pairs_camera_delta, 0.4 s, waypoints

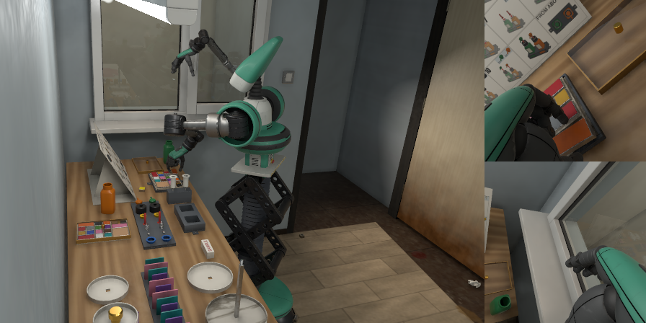R -314 -471 2269, -8 93 36, -94 -20 29, 96, tips 15 -12 123, 21 106 124, 4 106 125, -12 107 121, -28 104 102. L -357 41 2272, -9 93 35, 95 -3 31, 25, tips 15 -19 124, 15 -75 125, 6 -43 74, -10 -40 66, -22 -39 60. Base. Camera 933, 9 -93 -36

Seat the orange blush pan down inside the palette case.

R: position x=+0 y=+0 z=-1 thumb thumb_x=+0 thumb_y=+0 thumb_z=+0 ring ring_x=+0 ring_y=+0 ring_z=+0 little little_x=+0 little_y=+0 little_z=+0 | L: position x=+0 y=+4 z=+1 rotation rx=+0.1 ry=+0.0 rz=+0.1 grip=-10 thumb thumb_x=+0 thumb_y=-6 thumb_z=-1 index index_x=+0 index_y=+6 index_z=+0 middle middle_x=+0 middle_y=+0 middle_z=+0 ring ring_x=+0 ring_y=+0 ring_z=-1 little little_x=+0 little_y=-1 little_z=-1 | base forward=+0 left=+0 turn_left=+0.0
